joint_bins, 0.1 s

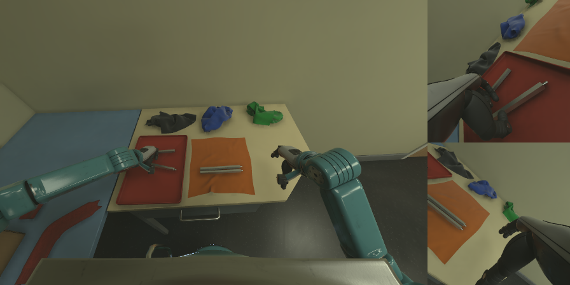R joints 3 22 -12 138 9 -95 24, 382 -222 953, 0 0 -100, 100 0 0, 96, tips 15 -12 123, 21 106 124, 4 106 125. L joints 42 51 -70 97 23 -47 58, 483 265 819, 0 0 -100, -100 9 0, 14, tips 18 -27 106, 17 -67 107, 6 -43 75. Torso joints 378. Base. Head 0 52. Camera 121 0 1428, 62 0 -78, 0 -100 0

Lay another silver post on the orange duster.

128 128 128 128 128 128 128 255 128 128 128 128 128 128 128 128 128 131 130 124 126 133 136 119 37 128 128 128 128 128 128 128 128 128 128 128 128 128 128 128
